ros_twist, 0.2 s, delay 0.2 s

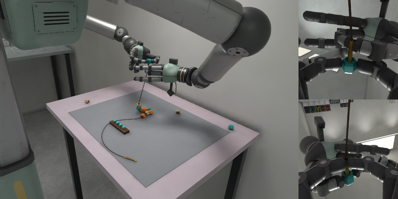R 438 -5 214, -33 95 0, -95 -33 1, 0, tips 0 -12 129, 23 83 143, 0 5 131, -23 85 142. L 439 -15 242, -32 -94 -8, 95 -31 -8, 18, tips 0 20 128, 23 -78 145, 0 -15 131, -23 -77 145. Base. Camera -137 -668 487, 60 67 -43, 75 -66 2

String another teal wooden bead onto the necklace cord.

right_twist: {linear: {x: 0.000, y: 0.000, z: 0.000}, angular: {x: 0.00, y: 0.00, z: 0.00}}
right_gripper: {position: 0.000}
right_thumb: {thumb_x: 0.000, thumb_y: 0.000, thumb_z: 0.000}
right_index: {index_x: 0.000, index_y: 0.000, index_z: 0.000}
right_middle: {middle_x: 0.000, middle_y: 0.000, middle_z: 0.000}
right_ring: {ring_x: 0.000, ring_y: 0.000, ring_z: 0.000}
left_twist: {linear: {x: 0.000, y: 0.000, z: 0.000}, angular: {x: 0.00, y: 0.00, z: 0.00}}
left_gripper: {position: 0.021}
left_thumb: {thumb_x: 0.000, thumb_y: 0.007, thumb_z: 0.001}
left_index: {index_x: 0.000, index_y: 0.000, index_z: 0.000}
left_middle: {middle_x: 0.000, middle_y: -0.005, middle_z: -0.002}
left_ring: {ring_x: 0.000, ring_y: 0.000, ring_z: 0.000}
cmd_vel: {linear: {x: 0.000, y: 0.000}, angular: {z: 0.00}}
